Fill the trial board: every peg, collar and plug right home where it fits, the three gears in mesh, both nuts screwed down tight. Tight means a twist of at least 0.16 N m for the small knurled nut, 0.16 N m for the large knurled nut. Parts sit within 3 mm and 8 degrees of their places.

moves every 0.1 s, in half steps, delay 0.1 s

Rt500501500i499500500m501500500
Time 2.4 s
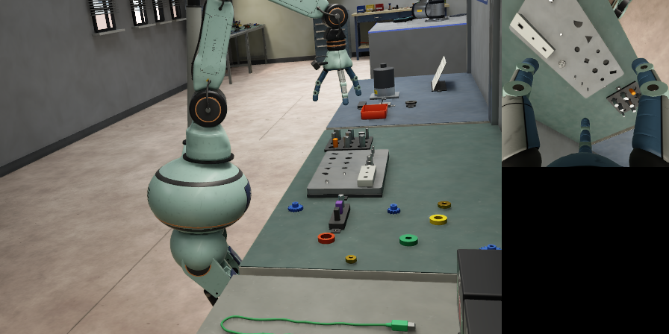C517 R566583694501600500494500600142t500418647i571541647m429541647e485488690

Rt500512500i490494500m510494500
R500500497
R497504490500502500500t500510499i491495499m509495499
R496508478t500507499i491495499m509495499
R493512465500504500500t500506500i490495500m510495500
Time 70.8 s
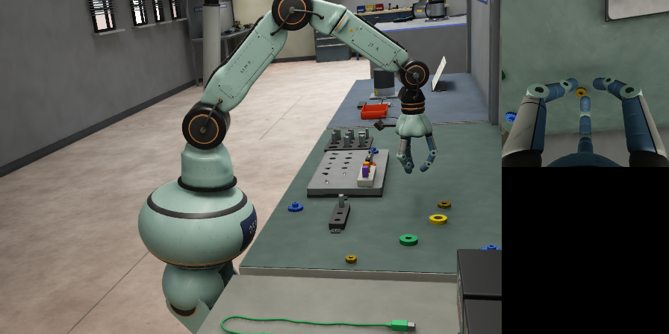C517 R600620608500600500580500559028t500478646i519511646m481511646e527510613

B501492495
B501492495
B501493495
B501494496
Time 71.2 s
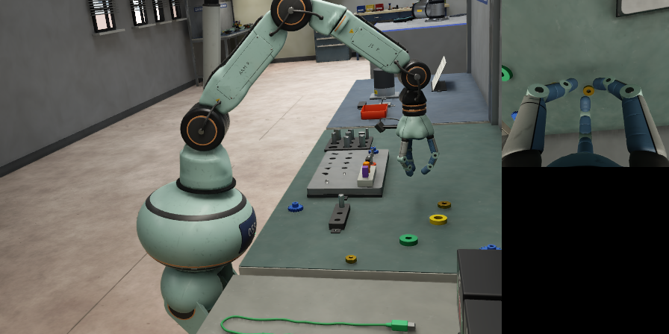C517 R599620602500600500581500558028t500478646i519511646m481511646e527510609

B501495497
B500496497
B500497498
B500497498
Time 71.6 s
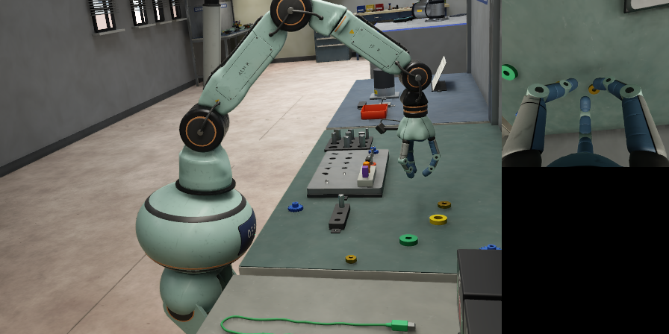C517 R599620599500600500582500557028t500478646i519511646m481511646e526510606

hold
hold
hold
hold
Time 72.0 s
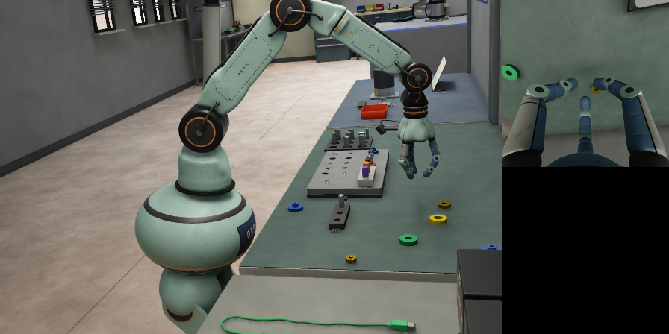C517 R599620598500600500582500557028t500478646i519511646m481511646e526510606

hold
hold
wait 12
R500502497t500497500i502502500m497502500
R502504493t500487500i511506500m489507500
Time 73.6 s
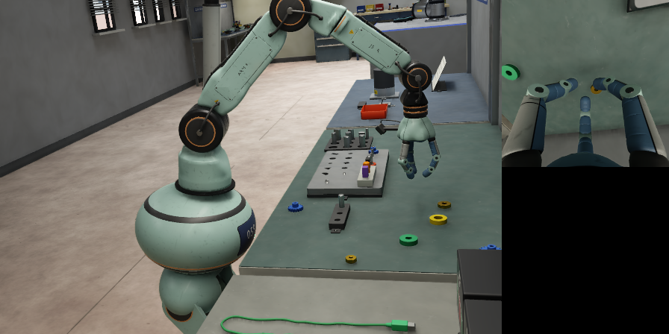C517 R599620598500600500582500557028t500478646i519511646m481511646e526510606

R507512477i511506500
R512522460
R519536440
R523546427
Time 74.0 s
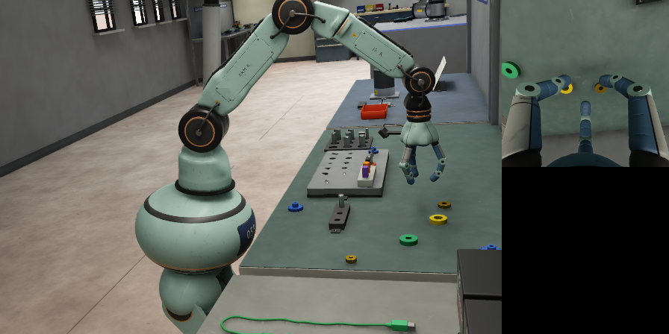C517 R601623592500600500582500557052t500466646i530517646m471517646e530514602

R523550427
R518548441
R511544462
R505534481
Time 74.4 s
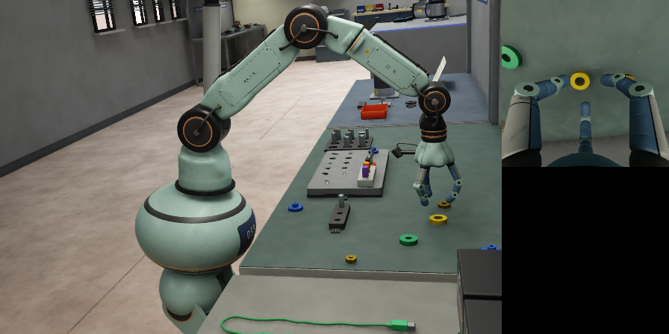C517 R605635577500600500582500557054t500465646i530517646m470518646e536523595

R502522493
R502510499
hold
hold
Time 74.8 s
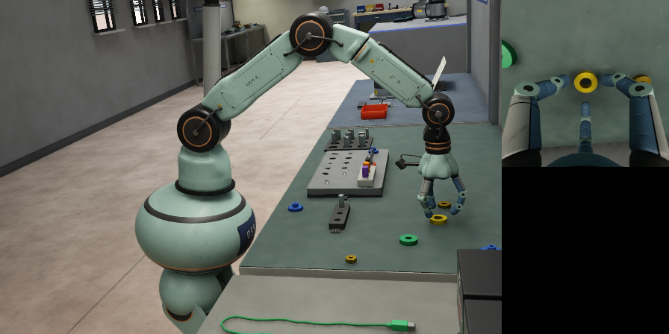C517 R606638576500600500582500557054t500465646i530517646m470518646e537525594

hold
R500502500
R502506499
R502514499
R500520500
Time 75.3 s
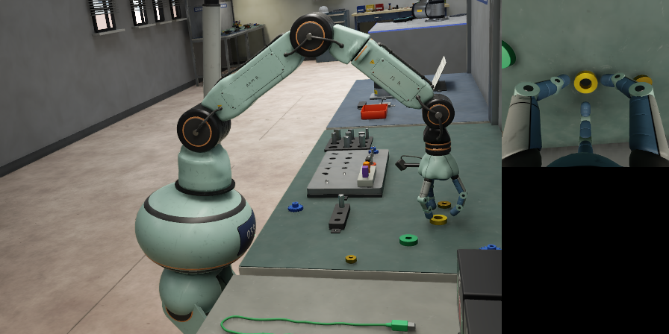C517 R606640576500600500582500557054t500465646i530517646m470518646e538526594

R501518502
R501514502t500504500i496498500m503498500
R500510500
Rt500504500i496498500m503498500
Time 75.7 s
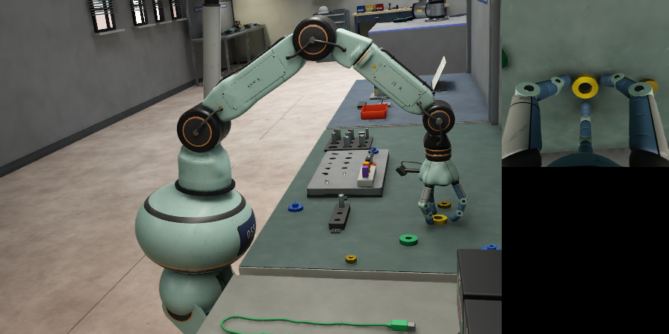C517 R606643576500600500582500557048t500468646i528516646m472517646e539528594

Rt500504500i496498500m503498500
Rt500504500i496498500m503498500
Rt500504500i496498500m503498500
Rt500502500i499499500m503498500
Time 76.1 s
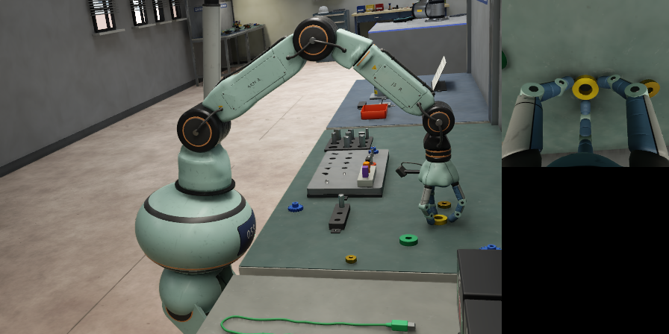C517 R606643576500600500582500557041t500472646i524515647m475514646e539528594

Rt500499500i501500500m503498500
Rt500501500i500499500m499500500
Rt500505498i493496497m505497498
Rt500511497i487492495m510494496
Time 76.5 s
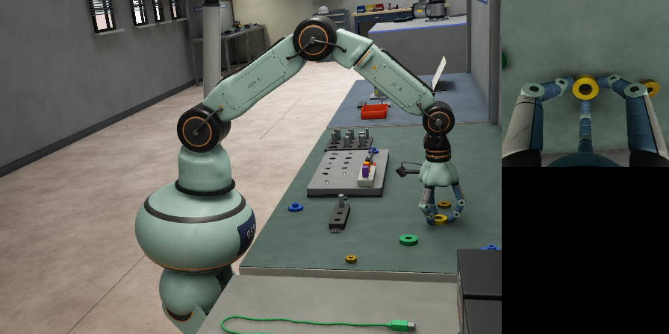C517 R606643576500600500582500557038t500473646i524514646m477514646e539528594

Rt500513495i484491493m515492494
Rm514492494
Rt500508497i490493496m509495496
hold
R500498500
R500494500
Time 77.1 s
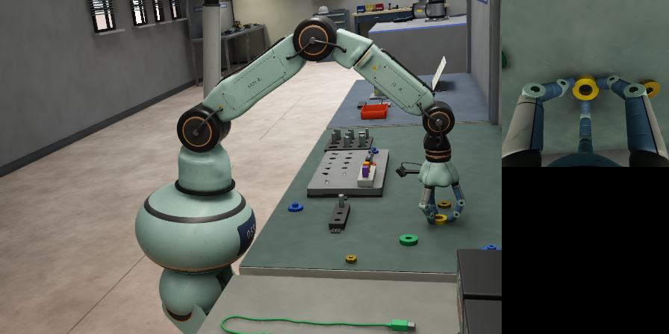C517 R606643576500600500582500557037t500474646i523514646m477513646e539528594

R500482503
R499470511
R494462532
R488462554
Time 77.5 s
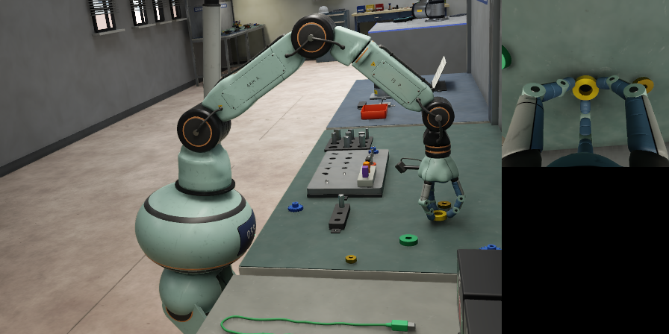C517 R606638578500600500582500557037t500474646i523514646m477513646e537524596

R483466576
R479472591
R477476601
R477478601501500502500
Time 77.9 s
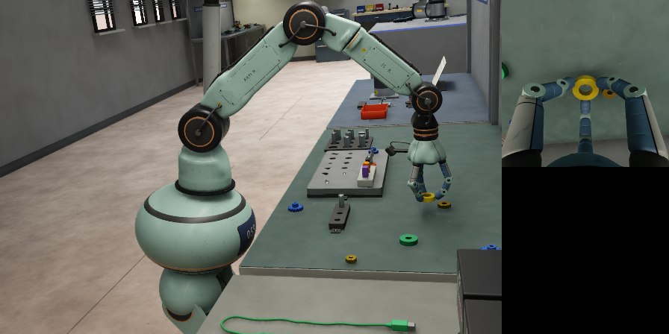C517 R601631598501600499582500557037t500474646i523514646m477513646e532516605

R476478604
R478478603t500509497i489492496m511494496
R476478604t500508497i490493496m509495496
R476478604
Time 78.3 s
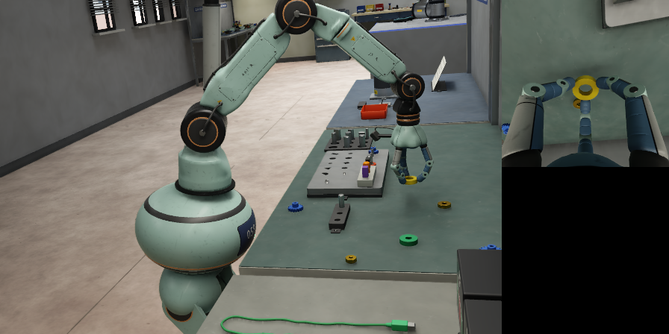C517 R597627618500600500582500557037t500474646i523514646m477513646e527510615

R478478603m510494496
R478478603m509495497
R478480603i489493495m509494496
R478478603i490493496m509495497
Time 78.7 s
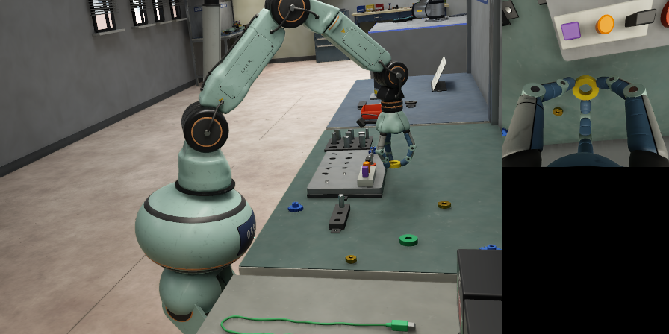C517 R592622641500600500582500557037t500474646i523514646m477513646e524508625

R476478604
R476478604
R480482599500500500500i489493496m510494496
R481490590i490493496m509495496
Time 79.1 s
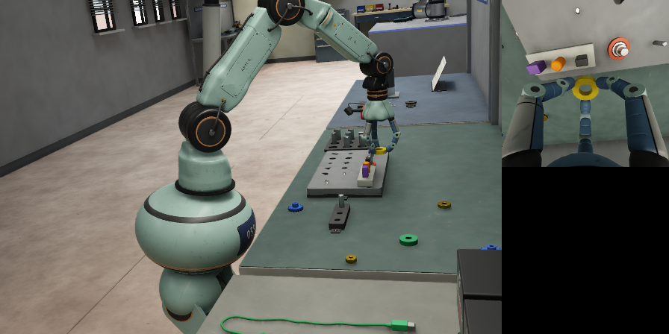C517 R587617664500600500582500557037t500474646i523514646m477513646e521507634

R485508569
R489524548m509495497
R493534528
R499536511
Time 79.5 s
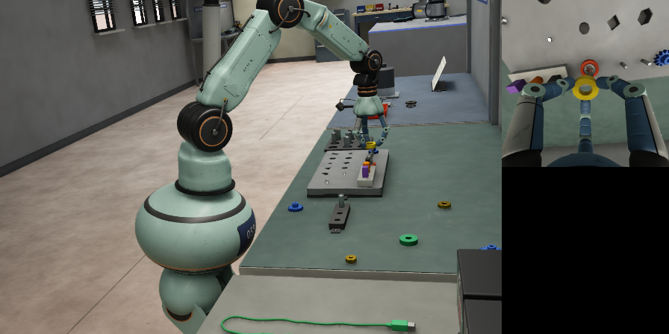C517 R584621678500600500582500557037t500474646i523514646m477513646e522510640

R500526503
R500512500
hold
hold
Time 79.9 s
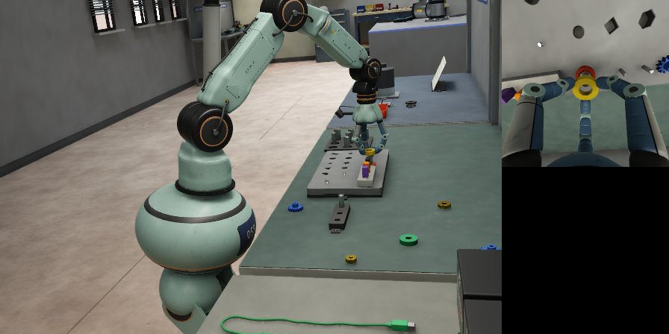C517 R584624679500600500582500557037t500474646i523514646m477513646e524512641

hold
R502502499
R502506499
R502508499
R500510500
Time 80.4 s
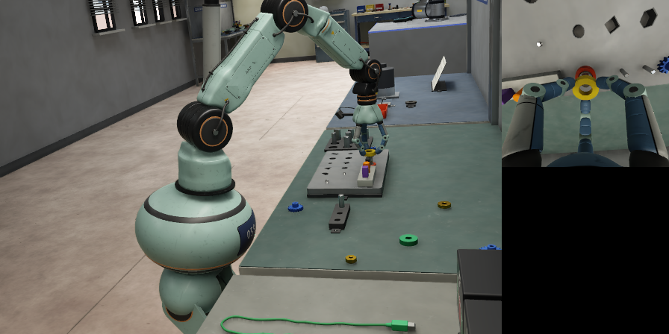C517 R584626679500600500582500557037t500474646i523514646m477513646e524512641

R500510500
R500510500
R500510500
R500512500
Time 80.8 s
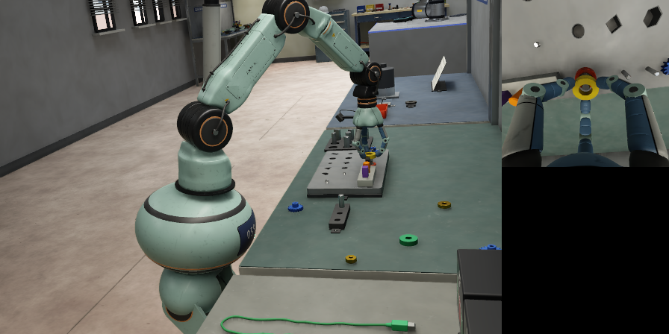C517 R584628679500600500582500557037t500474646i523514646m477513646e525513641

R500512500
R500512500
R499512498
R499512498
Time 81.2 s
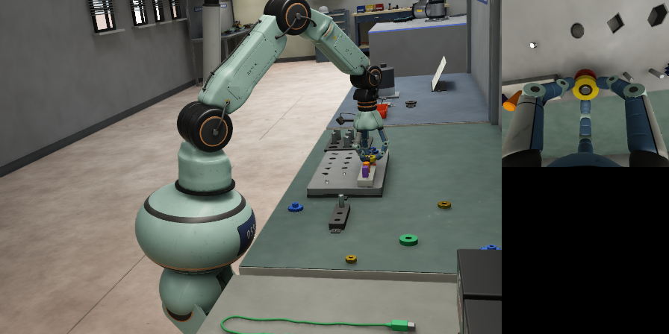C517 R584630679500600500582500557037t500474646i523514646m477513646e526514642

R500512500i489493496m509494496
R500512500t500509497i488493495m510493496
R500510500
hold
